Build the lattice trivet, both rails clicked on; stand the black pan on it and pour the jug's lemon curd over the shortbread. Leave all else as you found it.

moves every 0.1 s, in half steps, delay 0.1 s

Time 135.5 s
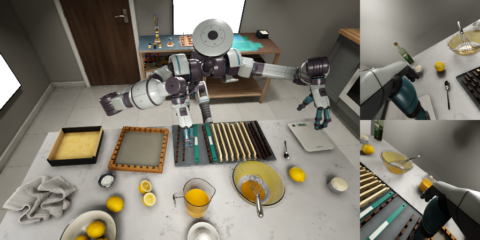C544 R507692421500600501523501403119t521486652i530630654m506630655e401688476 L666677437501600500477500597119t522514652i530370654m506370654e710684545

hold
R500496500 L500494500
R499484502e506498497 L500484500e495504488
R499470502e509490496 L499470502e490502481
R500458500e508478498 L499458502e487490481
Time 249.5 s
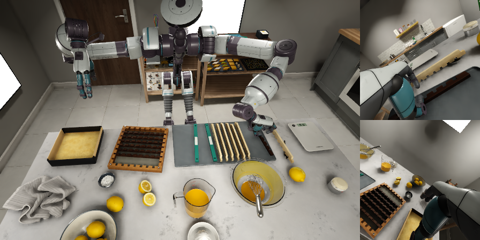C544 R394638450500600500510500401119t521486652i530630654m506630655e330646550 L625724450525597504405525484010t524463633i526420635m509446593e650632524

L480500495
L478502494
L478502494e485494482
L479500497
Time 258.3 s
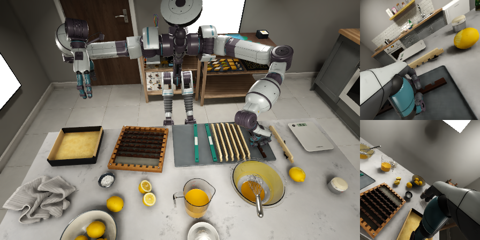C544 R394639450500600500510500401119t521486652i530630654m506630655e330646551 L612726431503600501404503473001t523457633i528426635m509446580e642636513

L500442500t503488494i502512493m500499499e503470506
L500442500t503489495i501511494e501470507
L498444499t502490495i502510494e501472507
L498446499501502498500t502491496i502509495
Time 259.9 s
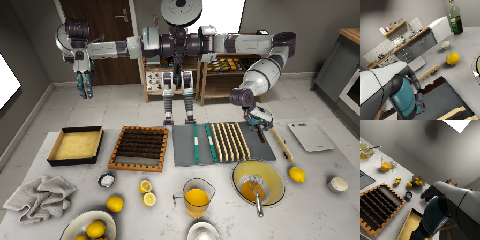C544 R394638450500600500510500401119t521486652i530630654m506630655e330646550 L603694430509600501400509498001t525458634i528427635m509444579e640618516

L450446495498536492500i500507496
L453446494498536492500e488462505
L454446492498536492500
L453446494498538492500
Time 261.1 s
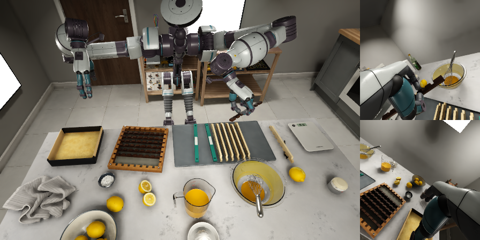C544 R394638450500600500510500401119t521486652i530630654m506630655e330646550 L572659425520596480433528569002t525458634i527427635m509444579e637599521

L455470495493538496500e520524509
L457486494492538498500e521522512
L457496494492536498500
L457502494492536498500
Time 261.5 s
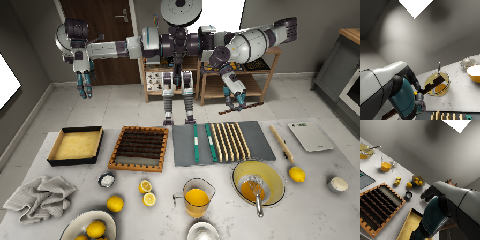C544 R394638450500600500510500401119t521486652i530630654m506630655e330646550 L563653424517594471455534583002t525458634i527427635m509444579e639601524

L455502495492538498500
L455502495491538500500
L457500494492538502500e517516514
L457502494492538502500e517516514
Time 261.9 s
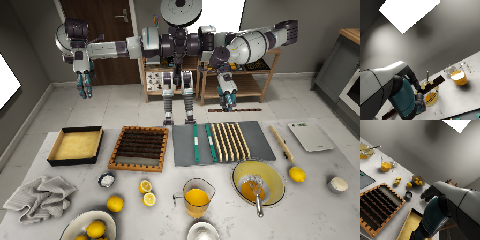C544 R394638450500600500510500401119t521486652i530630654m506630655e330646550 L552653422510592462480539590002t525458634i527427635m509444579e642605525

L457502494490538501500e516520512
L457504494492536502500
L458502493492536502500
L458502493492538502500
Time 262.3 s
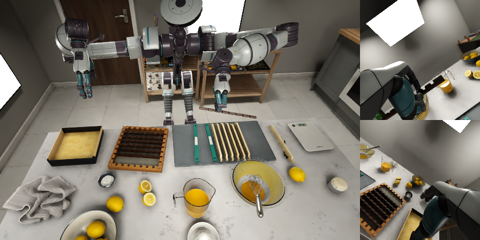C544 R394638450500600500510500401119t521486652i530630654m506630655e330646550 L543653421499589455504545589002t525458634i527427635m509444579e645608527

L458502493491538504500e514522508
L460502494492538507500e509520505
L460502494493538505500e508518502
L459500491493538505500e505516498
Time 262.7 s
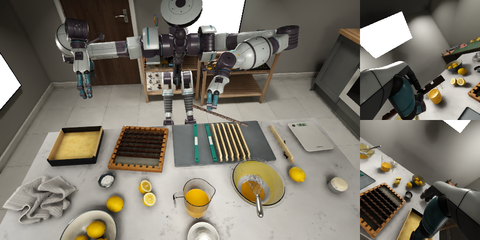C544 R394638450500600500510500401119t521486652i530630654m506630655e330646550 L533653419485587452528550582002t525458634i527427635m509444579e647612528

L457502490492538507500e501514494
L458502488493538508500e496506491
L459502491493538508500e491498488
L459504491493536508500e481480485
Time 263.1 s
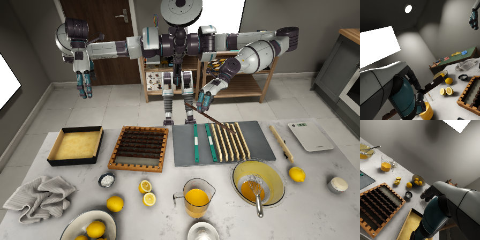C544 R394638450500600500510500401119t521486652i530630654m506630655e330646550 L523653417469583454548555568002t525458634i527427635m509444579e647614526

L457502490495536509500e469454482
L457500487495538509500
L458500485495536509500
L459500486495536509500e427416471
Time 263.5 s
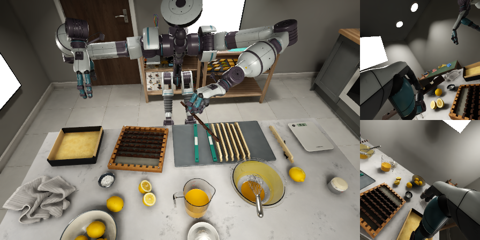C544 R394638450500600500510500401119t521486652i530630654m506630655e330646550 L513653416453579461561561551002t525458634i527427635m509444579e640604523

L458500488496536507500e437458460
L460502489496538507500e451496452
L458502488498538508500e461520446
L458502488498536508500e463534443
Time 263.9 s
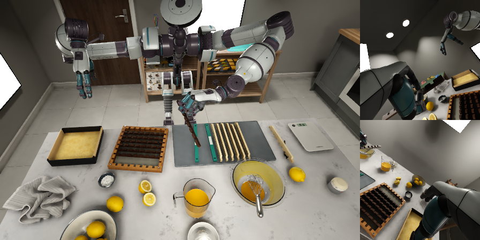C544 R394638450500600500510500401119t521486652i530630654m506630655e330646550 L504653414440575473569566530002t525458634i527427635m509444579e627594515

L458500488498534508500e463540443
L462502490498532508500e467542449
L468500491499526506500e467534456
L479502493500518504500t499492496e474522469
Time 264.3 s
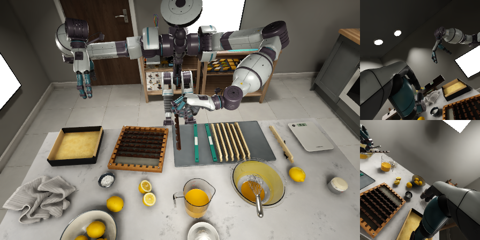C544 R394639450500600500510500401119t521486652i530630654m506630655e330646550 L495653412432572488571569512002t525458634i527427635m509444579e619601504

L489498496500510504500e483512481
L496498500
hold
L500498500500500500500
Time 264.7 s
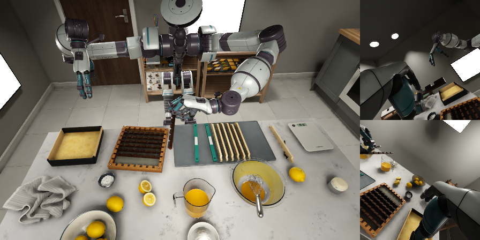C544 R394639450500600500510500401119t521486652i530630654m506630655e330646550 L492653412430571493570571508002t524458634i527427635m509444579e615604499

hold
R501500498t500501501i500499501m500498500
R506498497500500496500t500505501i500495501m500495500
R515494497500498491500t500508501i500492501m500492500
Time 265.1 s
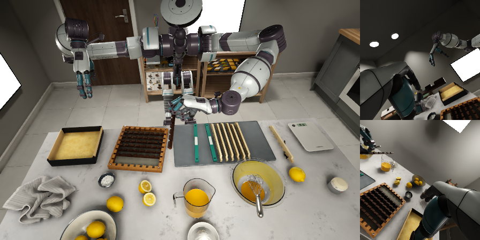C544 R394638450500600500510500401119t521487652i530628654m506629654e330646550 L492653412430571493570571508002t524458634i527427635m509444579e615604499

R531488494500496484500t500510501i500491500m500490500
R544484490499494477500t500511501i500495499m500489500
R555478487500492468500i500497498m500489500
R561472486500492463500i500496499m500489500
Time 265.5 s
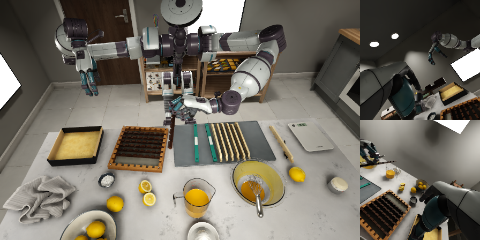C544 R401636449511599500513499401099t521498655i530616656m506618654e331647548 L492653412430571493570571508002t524458634i527427635m509444579e615604499

R562468487501492462500t500502498i500493499m500490500
R560466488501492462500t500505499i500491500m500490500
R558462491501492462500t500509500i500490500m500489500
R551462494502494464500t500510500i500490500m500489500
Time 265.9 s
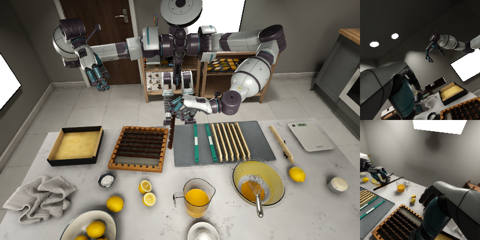C544 R416628446540592503518495402079t521505653i530607655m506603654e333649543 L492653412430571493570571508002t524458634i527427635m509444579e615604499

R530474496502496476500t500511500i500489500m500489500
Rt500510500i500489500m500489500
Rt500510500i500489500m500489500
Rt500510500i500490500m500489500
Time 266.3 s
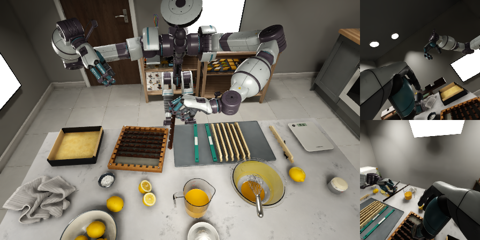C544 R422623445552585505520493402052t521518653i530593655m506588655e334651540 L492653412430571493570571508002t524458634i527427635m509444579e615604499

Rt500510500i500490500m500495500
R507496499500500496500t500510500i500494500m500495500
R523478497503498483500t500511500i500494500
R539460496503496470500t500503499i500496499m500497499
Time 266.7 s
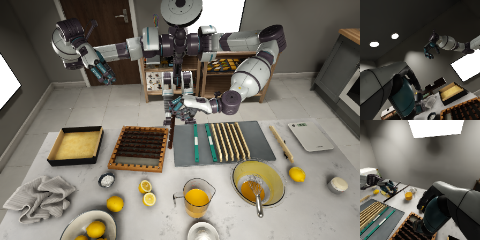C544 R424622445555584505520493402030t521531654i530582655m506580655e334651540 L492653412430571493570571508002t524458634i527427635m509444579e615604499

R544450495504494463500t501513496i500488497m500495498
R540446495505494462500t500502500i500499500m499500500
R537444495508494461500t500501500i500501500m500501500
R531442497508494461500t501507498i500496499m500498499
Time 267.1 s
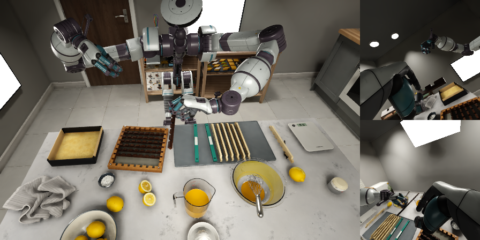C544 R433611444574566510522491403017t522539652i530576654m505577654e336653535 L492653412430571493570571508002t524458634i527427635m509444579e615604499

R527440497510496462500t500499501i500501501m500501501e508508482
R524440495510496462500t500500501i500501501m500500501 Lt501492496
R521438496510496462500t500505499i500498499m500499500
R516436495510496462500t500498500i500502500m500501500
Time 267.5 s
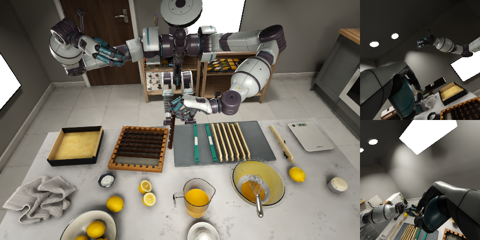C544 R440597444589543517523492403017t522540653i530576654m506577654e338655530 L492653412430571493570571508002t524458634i527427635m509444579e615604499

R512438495512494463500t499497501
R507438492512494463500
R503438490513496464500
R499438490514496462500e513512480
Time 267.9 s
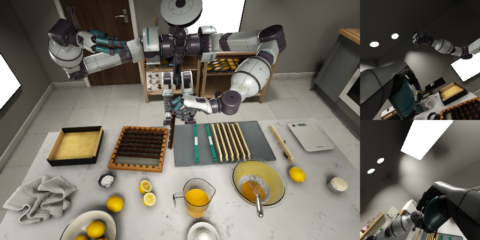C544 R442582442596516523524493403020t521538653i530578654m506578654e341659524 L492653412430571493570571508002t524458634i527427635m509444579e615604499

R494438490514496462500e512510484
R491440488513496464500e513512480
R487442486515494465500e515514477
R486442483516494463500e514512478
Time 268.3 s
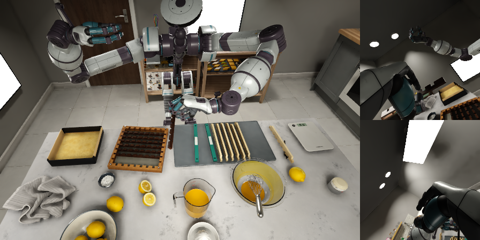C544 R440567440596488526526497404020t521538653i530578654m506578654e344661520 L492653412430571493570571508002t524458634i527427635m509444579e615604499

R483444481516494463500
R479446481518494464500
R475448479517494466500
R472450477517496466500
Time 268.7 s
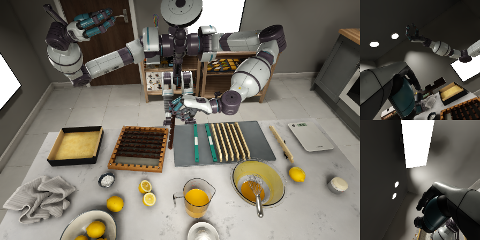C544 R436554436588461528531501405020t521538653i530578654m506578654e347663515 L492653412430571493570571508002t524458634i527427635m509444579e615604499

R471454474520494465500
R469458473520494465500
R466460471519494467500
R465462469519494467500
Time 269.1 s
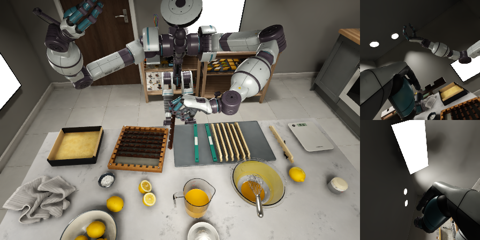C544 R429543430574437524536506407020t521538653i530578654m506578654e350665511 L492653412430571493570571508002t524458634i527427635m509444579e615604499

R463466468519492467500
R462472465520492468500
R461474464521492466500
R461476464520494468500
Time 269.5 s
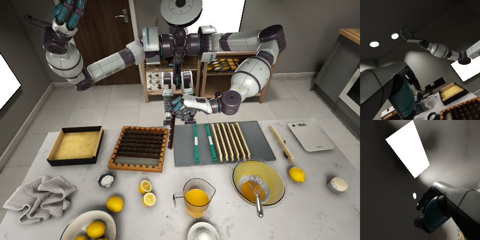C544 R420536423556419518543510410020t521538653i530578654m506578654e353665507 L492653412430571493570571508002t524458634i527427635m509444579e615604499

R460482461520494468500
R461484460522492469500
R463490456522490469500
R463492456522492469500
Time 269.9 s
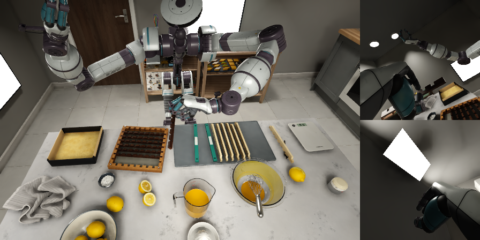C544 R410531414534406507550512415020t521538653i530578654m506578654e354665506 L492653412430571493570571508002t524458634i527427635m509444579e615604499

R462498453522492469500
R461500455522492469500
R464504454524490470500
R466508454524490470500
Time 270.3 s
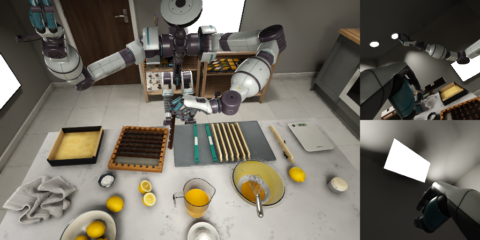C544 R401530403512401493559513420020t521538653i530578654m506578654e355663504 L492653412430571493570571508002t524458634i527427635m509444579e615604499

R467512452524490470500
R469514453523490472500
R472518452523490472500 Lt502492496i501507497
R475522451523490472500
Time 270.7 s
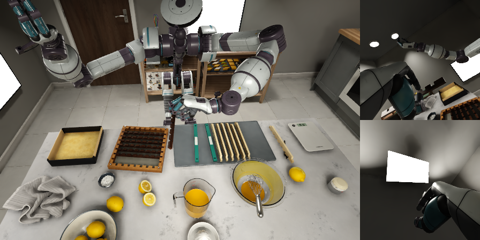C544 R393533392492403476567512427020t521538653i530578654m506578654e354659505 L492653412430571493570571508002t524458634i527427635m509444579e615604499

R477526451525490473500
R481528453525488473500
R483532454526488471500
R485536453527488472500
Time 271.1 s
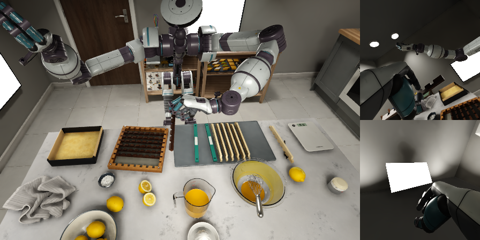C544 R388539381475412459575509435020t521538653i530578654m506578654e353654506 L492653412430571493570571508002t525458634i527427635m509444579e615604499

R489536455526488473500
R492534461523490476500e498478503
R496522475515494485500
hold
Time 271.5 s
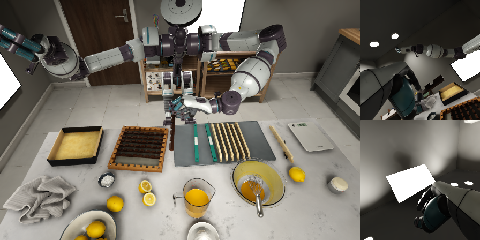C544 R385547372463426443581504442020t521538653i530578654m506578654e352648507 L492653412430571493570571508002t525458634i527427635m509444579e615604499

L500504500
R501498503
hold
hold
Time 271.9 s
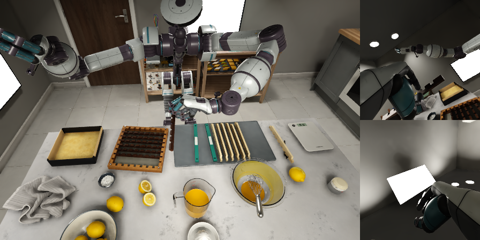C544 R385548371463428442581505442020t521538653i530578654m506578654e352647507 L492653412430571493570571508002t525458634i527427635m509444579e615604499

R502498501
hold
hold
R499502497501498498500
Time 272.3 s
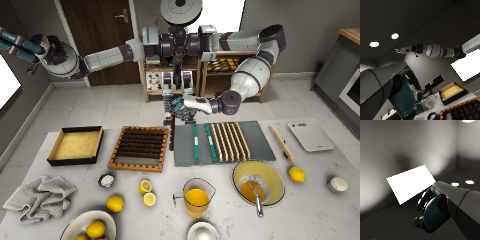C544 R385548371463428442581505442020t521538653i530578654m506578654e352647507 L492653412430571493570571508002t525458634i527427635m509444579e615604499

R500518484509494489500
R500536468519490479500
R503546458525488475500
R505548459526488473500
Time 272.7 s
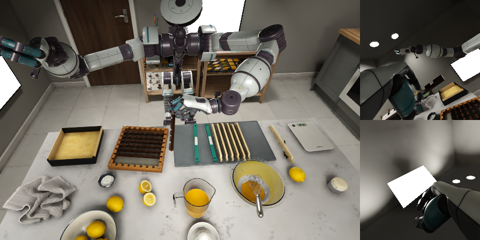C544 R385553366459437434585501447020t521538653i530578654m506578654e352646507 L492653412430571493570571508002t525458634i527427635m509444579e615604499

R509548464526486473500
R512550466525486475500
R516550468527486476500
R519552470528486474500
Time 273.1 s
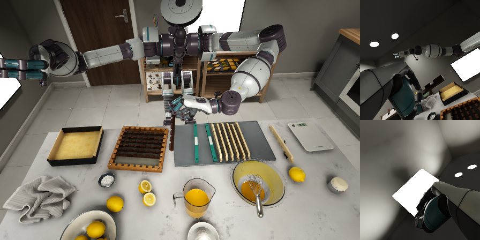C544 R387565358456459420589494455020t521538653i530578654m506578654e352640507 L492653412430571493570571508002t525458634i527427635m509444579e615604499

R522550473528486474500
R528552474527484476500
R531552478527484476500
R531552481527486476500
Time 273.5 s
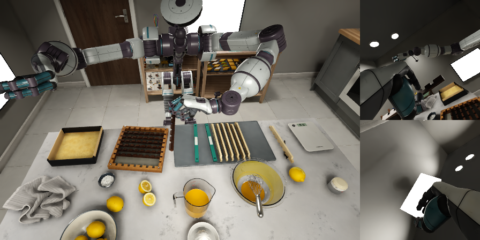C544 R392577351460483410591485462020t521538653i530578654m506578654e353634507 L492653412430571493570571508002t525458634i527427635m509444579e615604499

R534552485529484477500
R539550488528484479500
R542548491528484479500
R542550494529484477500
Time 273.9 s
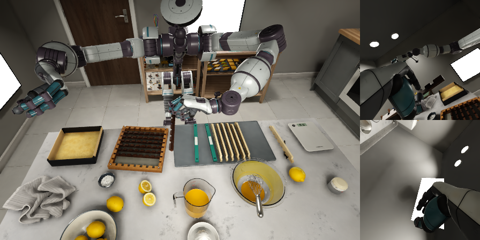C544 R400589348469508405592477468020t521538653i530578654m506578654e354630506 L492653412430571493570571508002t525458634i527427635m509444579e615604499

R545548498529482477500
R548546500528482479500
R549542502528482479500
R549540507529482482500
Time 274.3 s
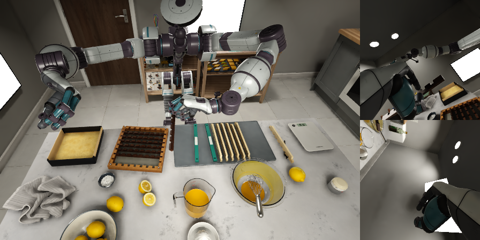C544 R411600348484531406591468474020t521538653i530578654m506578654e357630502 L492653412430571493570571508002t525458634i527427635m509444579e615604499

R550540512529482482500e515502485
R551536515529482482500
R552534518529482482500
R553530520529480482500 Lt500493497
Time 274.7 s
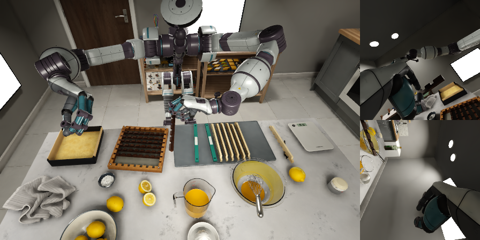C544 R422609351502551414589460479020t521538653i530578654m506578654e360632499 L492654412430571493570571508002t525458634i527427635m509444579e615604499

R551530524529480482500
R552526527528480483500
R551524531529480484500e517504482
R550520533529478484500e518504485
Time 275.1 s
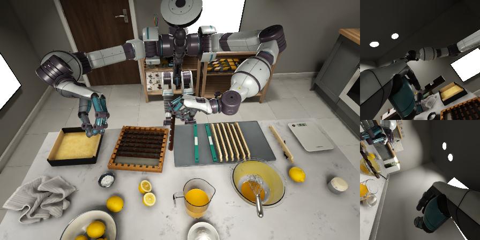C544 R434615357521566428587453483020t521538653i530578654m506578654e363634495 L492653412430571493570571508002t525458634i527427635m509444579e615604499

R548516536529478484500e518506485
R547516538528478486500e518508485
R546514540528476486500e521504479
R545512543528474486500
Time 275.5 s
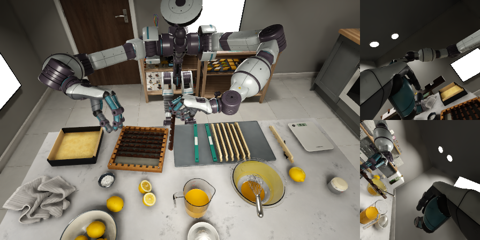C544 R446619366539576448584447486020t521538653i530578654m506578654e367635491 L492653412430571493570571508002t525458634i527427635m509444579e615604499

R541506546527474488500
R540498548527474488500
R536498550526474490500
R532498550525474489500
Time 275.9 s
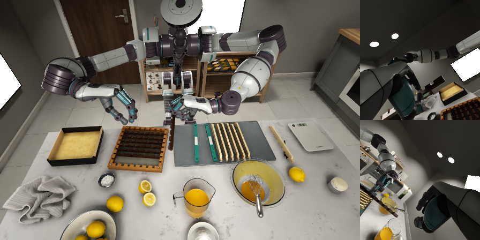C544 R455620377554579472580441490020t521538653i530578654m506578654e371637488 L492653412430571493570571508002t525458634i527427635m509444579e615604499

R527496545524476490500
R522496538520478493500e522516485
R517498528515484494500e520518484
R514504517509490496500e513514489
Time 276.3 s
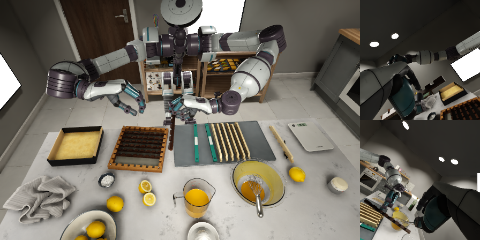C544 R461619387562578494578437495020t521538653i530578654m506578654e375639484 L492653412430571493570571508002t525458634i527427635m509444579e615604499

R526526507505496498500e505516496
R542548503e502522497
R553562500
R554564498
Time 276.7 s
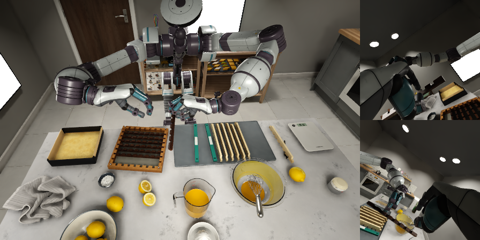C544 R466624389563577498577437495020t521538653i530578654m506578654e377643483 L492653412430571493570571508002t525458634i527427635m509444579e615604499

R554562498
R552562497e511532492
R551564499e511530492
R548558500e510524494
